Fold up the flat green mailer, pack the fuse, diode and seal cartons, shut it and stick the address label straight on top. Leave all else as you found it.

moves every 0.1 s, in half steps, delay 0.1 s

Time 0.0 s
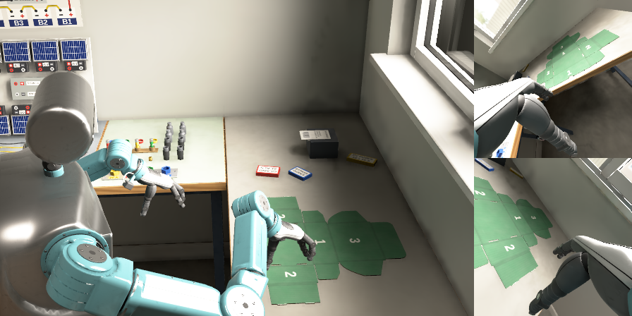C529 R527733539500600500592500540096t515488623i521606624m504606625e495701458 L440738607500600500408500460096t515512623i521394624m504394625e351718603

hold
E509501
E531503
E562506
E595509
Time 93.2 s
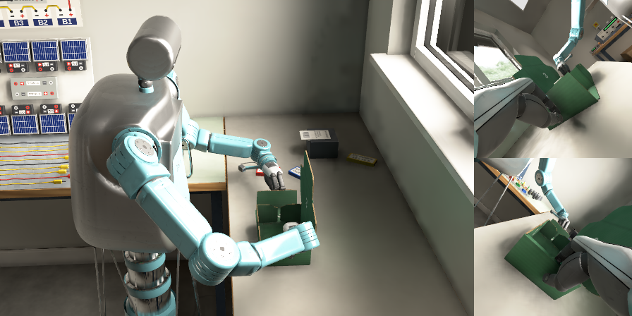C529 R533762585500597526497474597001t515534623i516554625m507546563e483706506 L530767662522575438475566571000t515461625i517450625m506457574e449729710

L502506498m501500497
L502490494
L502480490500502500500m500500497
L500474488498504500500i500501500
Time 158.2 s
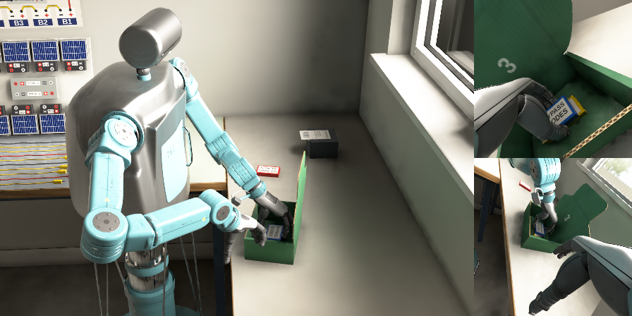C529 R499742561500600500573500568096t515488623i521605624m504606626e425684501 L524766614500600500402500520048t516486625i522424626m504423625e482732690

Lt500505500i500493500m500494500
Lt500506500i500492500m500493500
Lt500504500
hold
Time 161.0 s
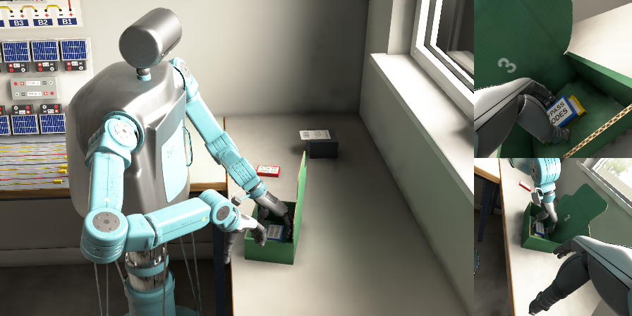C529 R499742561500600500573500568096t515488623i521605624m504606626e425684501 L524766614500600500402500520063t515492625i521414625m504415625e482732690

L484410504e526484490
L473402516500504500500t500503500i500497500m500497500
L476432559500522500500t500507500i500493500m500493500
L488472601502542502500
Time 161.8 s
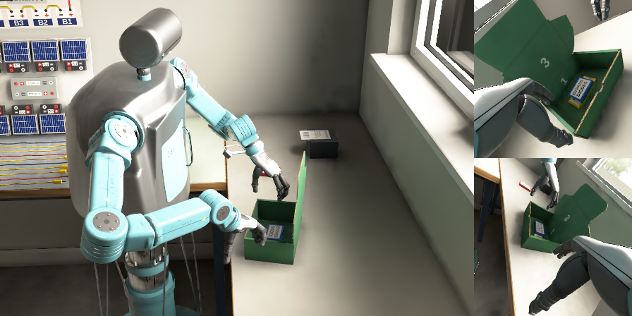C529 R499742561500600500573500568096t515488623i521605624m504606626e425684501 L520747643500600500419500559076t515499625i521408626m504408625e484724720

L504520628500556502500
L506520628500556502500
L507518623498554502500
L508518619498550502500
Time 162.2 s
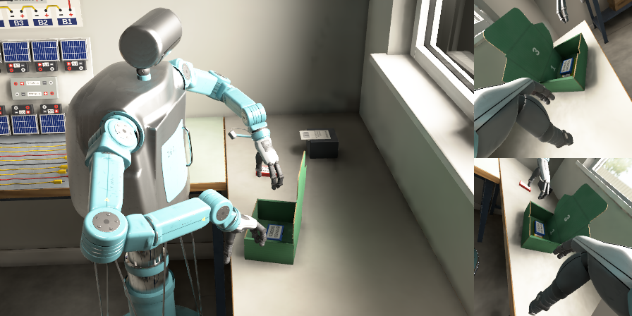C529 R499742561500600500573500568096t515488623i521605624m504606626e425684501 L520751667500600501446499584076t515499625i521408626m504408625e475700752

L507518615500548500500
L507516613500548500500
L505516614500550500500
L504518618498554500500
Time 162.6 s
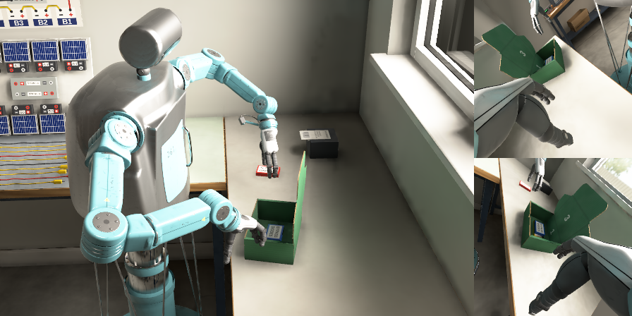C529 R499742561500600500573500568096t515488623i521605624m504606626e425684501 L522755693500600501479499598076t515499625i521407626m504408625e470682761

L504516608498550500500
L503514587500542500500
L500510555500528500500
L499504523
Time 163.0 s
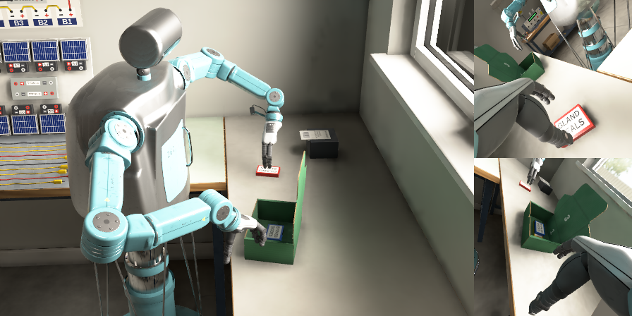C529 R499742561500600500573500568096t515488623i521605624m504606626e425684501 L523758717500600499516501599076t515499625i521407626m504408625e470681761

hold
L500500498
hold
hold
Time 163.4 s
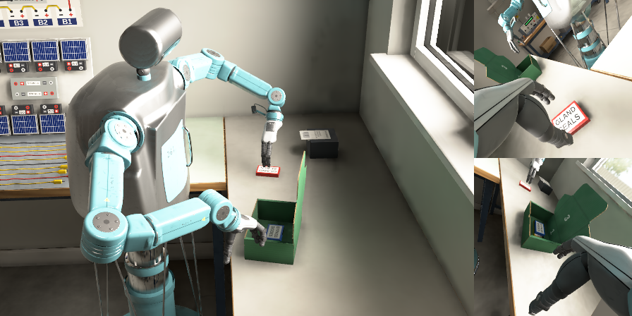C529 R499742561500600500573500568096t515488623i521605624m504606626e425684501 L523758719500600499519501598076t515499625i521407626m504408625e470682761

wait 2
L500502500
L498518500
L496534501t500498500i500502500m500503500
L496540501t500499500i500501500m500501500
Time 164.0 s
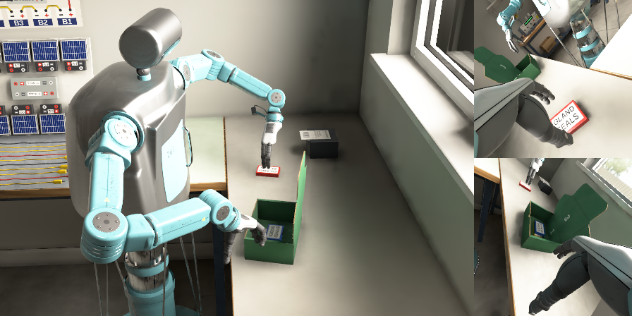C529 R499742561500600500573500568096t515488623i521605624m504606626e425684501 L523760719500600500519500598076t515499625i521407626m504408625e470683761

L498538500t500494500i500503500m500502500
L498536500t500497500i500503500m500502500
L498532500t500497500i500502500
L500520500i500501500
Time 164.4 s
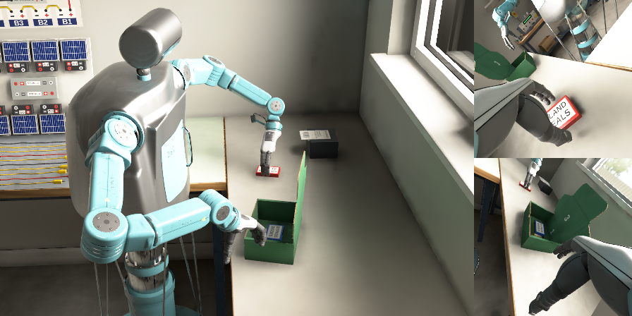C529 R499742561500600500573500568096t515488623i521605624m504606626e425684501 L522769719500600499519501598069t516495625i521411625m504410625e470688759

Lt500497500i500502500m500501500
Lt499500500i500501500
Lt499499500i500502500m500503500
Lt500496500i500504500m500505500
Lt500496500m500505500
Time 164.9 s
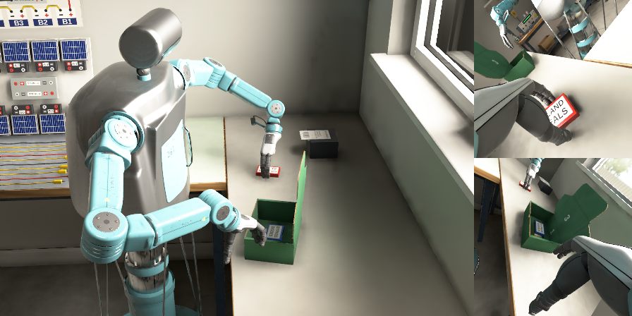C529 R499742561500600500573500568096t515488623i521605624m504606626e425684501 L522771719500600500519500598067t515494625i521412625m504412625e471690759

Lt500496500i500505500m500505500
Lt500496500i500505500m500505500
Lt500496500i500505500m500505500
Li500505500m500505500
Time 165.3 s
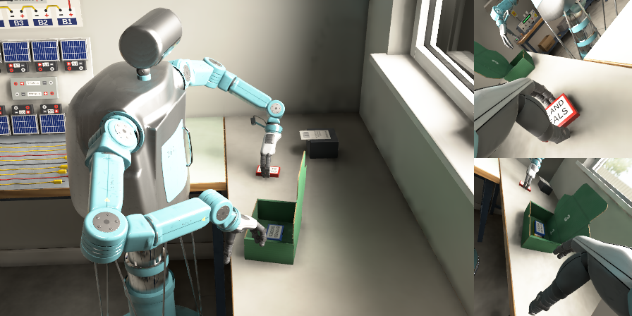C529 R499742561500600500573500568096t515488623i521605624m504606626e425684501 L522771719500600500519500598057t515489625i521418625m504418625e471690759

Lt500501500i500505500m500505500
Lt500499500i500501500m499500500
Lt500494500i500502500m500500499
Lt500489499i500503499m500501499
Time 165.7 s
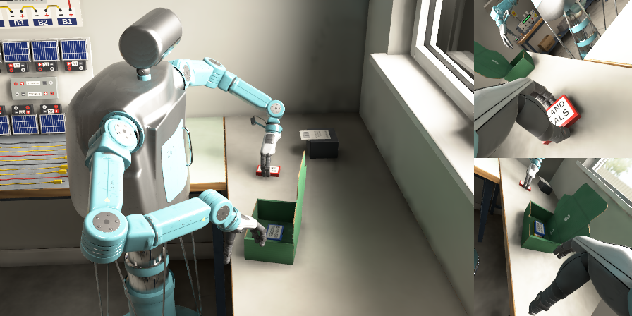C529 R499742561500600500573500568096t515488623i521605624m504606626e425684501 L522771719500600500519500598053t515490625i521422626m504421625e471690759

Lt500488499i500505499m500503499
Li500506499
Lt501490499i500508500m500505500
hold
hold
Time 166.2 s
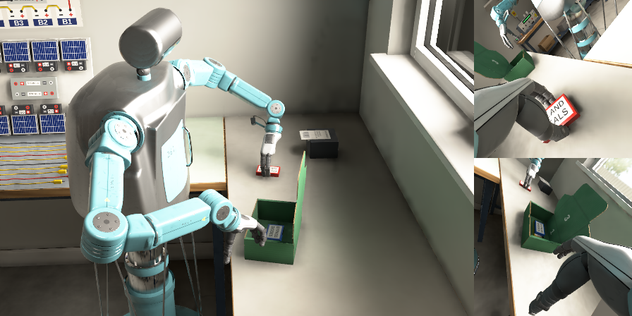C529 R499742561500600500573500568096t515488623i521605624m504606626e425684501 L522771719500600500519500598050t515486625i521421625m504421625e471690759

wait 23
Lt500489499i500507499
hold
hold
hold
hold
L500476500
L499448494500498500500
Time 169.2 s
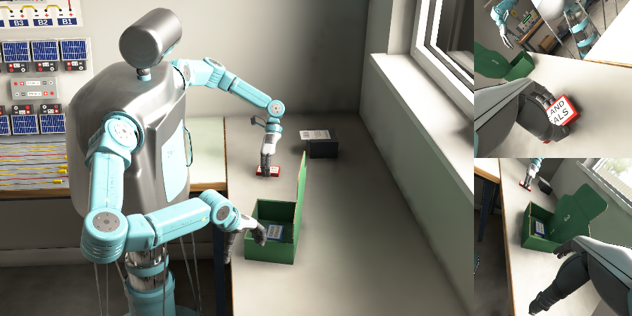C529 R499742561500600500573500568096t515488623i521605624m504606626e425684501 L522771719500600500519500598050t515487625i521422626m504422626e471690759

L500430471500488500500
L501430442500476500500
L501446414500462500500
L502466391500454500500
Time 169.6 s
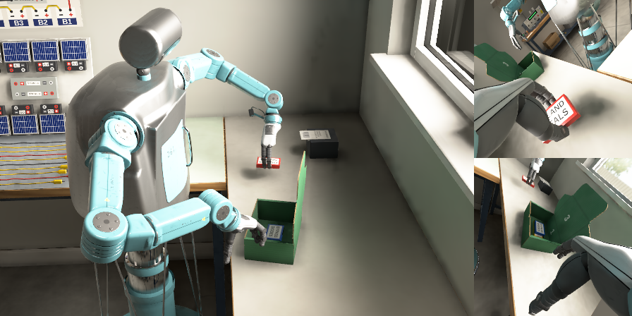C529 R499742561500600500573500568096t515488623i521605624m504606626e425684501 L522760715500600500513500599050t515487625i521422626m504422626e469680762

L500474383500450502500
L502476381500448500500
L502476381498448500500
L501478379498448500500
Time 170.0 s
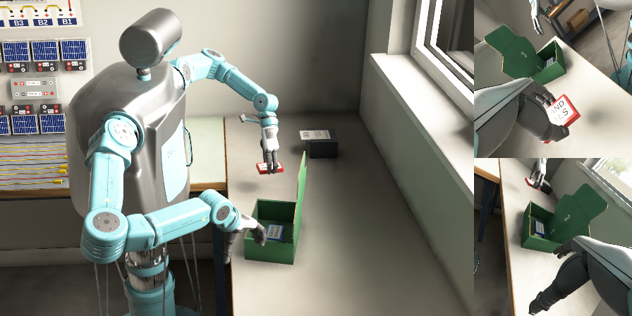C529 R499742561500600500573500568096t515488623i521605624m504606626e425684501 L522752692499600501479498598050t515487625i521422626m504422626e471683760

L502480381498448500500
L504484382500448498500
L504488382500446498500
L506490380500446498500
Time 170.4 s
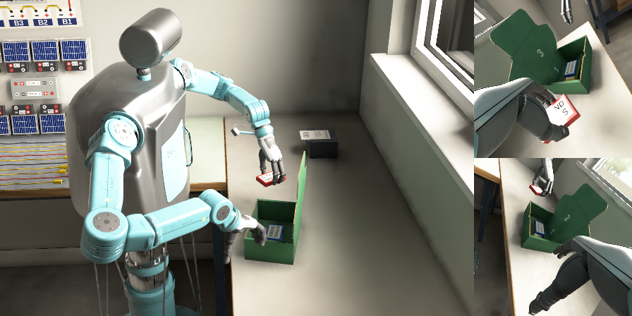C529 R499742561500600500573500568096t515488623i521605624m504606626e425684501 L523747663499600501441499581050t515487625i521422626m504422626e479703748

L503492378500446498500
L502494379500448498500
L502494381500448500500
L502500383500450500500
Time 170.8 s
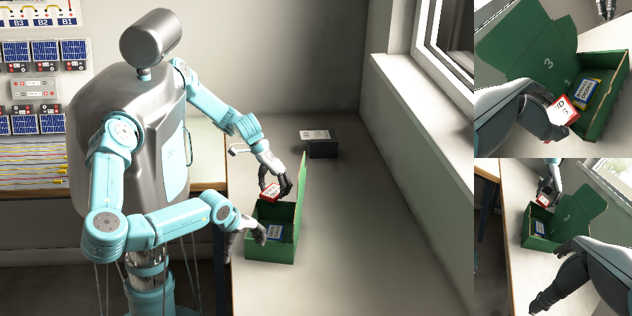C529 R499742561500600500573500568096t515488623i521605624m504606626e425684501 L523746637500600500414500551050t515487625i521422626m504422626e488723717

L500524402500458498500e501516375
L498550429500470498500
L500566463500484500500
L499572488
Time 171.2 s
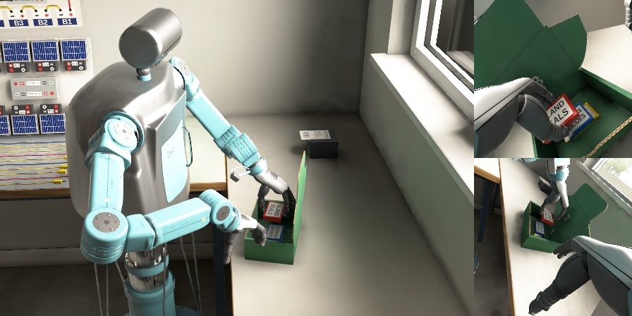C529 R499742561500600500573500568096t515488623i521605624m504606626e425684501 L524750616500600500403500522050t515487625i521422626m504422626e489727690

L500560500
L500538502t500492499i500505499m501503499
L500520500t500497500i500502500m500501500
Lt500501500i500499500m500499500
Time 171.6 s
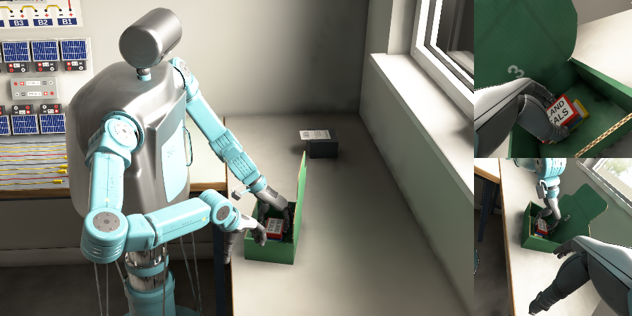C529 R499742561500600500573500568096t515488623i521605624m504606626e425684501 L524761614499600500402499520050t515487625i521422626m504422626e485730690

Lt500501500i500498500
Lt500501500i500498500m500498500
Lt500502500i500497500m500497500
Lt500505500i500493500m500493500
Lt500507500i500492500m500492500
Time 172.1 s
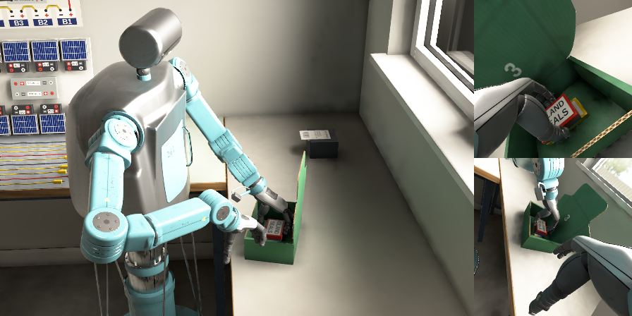C529 R499742561500600500573500568096t515488623i521605624m504606626e425684501 L524763614500600500402500520055t515490625i521420626m504419626e485730690

Lt500504500
hold
hold
hold
hold
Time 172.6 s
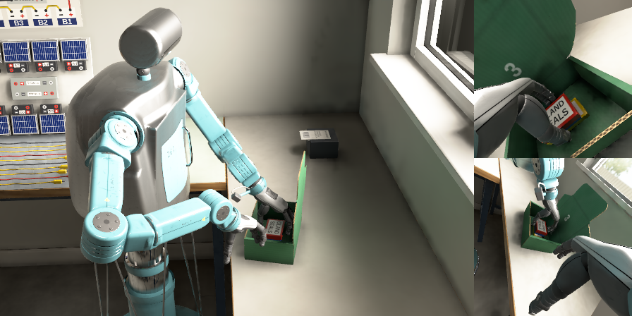C529 R499742561500600500573500568096t515488623i521605624m504606626e425684501 L524763614499600500402500520068t515495625i521412626m504412626e485730690

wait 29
R508496506497488497500t500507502i500494502m500498500 L500472500
R515492513492474492500t500513502i500487502m500492500 L497442503t500498500i500502500m500503500e519486494
R525488519487460487500t500516501i500484501m500488499 L483420508502506498500t500495500i500507500m500505500e524482499
R528484523486450485500t500512500m500489500 L473412518503516497500i500504500
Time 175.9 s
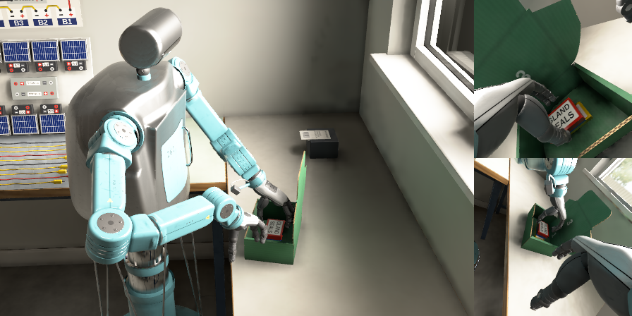C529 R501741562503600498567499574094t515493624i521600625m504604626e428685501 L523757614500600500402500520067t515495625i521412626m504412626e486729689

R532482526484446483500t500509500i500490500m500488500 L482434529507534494500t500496500i500504500m500505500
R532482526484446483500t500511500i500490500m500488500 L500464535510550492500t500496500i500504500m500505500
R532484526484444483500t500506500i500495500m500488500 L513482540512558489500t500496500
R534484525483444481500t500504500i501496500m500495500 L515486540512560489500t500501500i500500499m500501500
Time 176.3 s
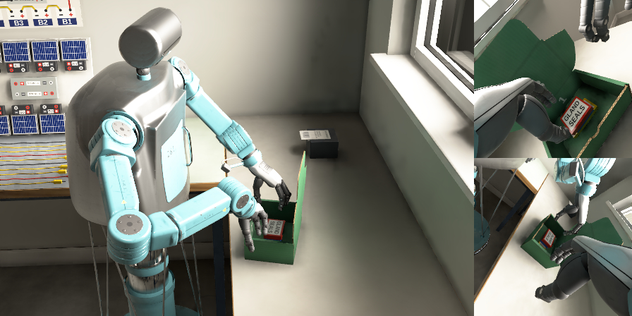C529 R509737568520598490529504596060t515510625i521583626m504586625e438688504 L521743621506600505412503548055t515489625i521419626m504419626e492725696

R536484523483444481500t500503500i501498500m500495500 L515486540512560491500t500496500i500502500m500502500
R537484520482444484500t500502500i500498500m500499500 L515488540510560492500t500499500i500501500m500501500
R545488517483448487500t501515498i499490499m500494499 L517488539510560490500t500497500i500502500
R556492510484452491500t500500499i500499500m500499500 L515488540510560490500t500499500
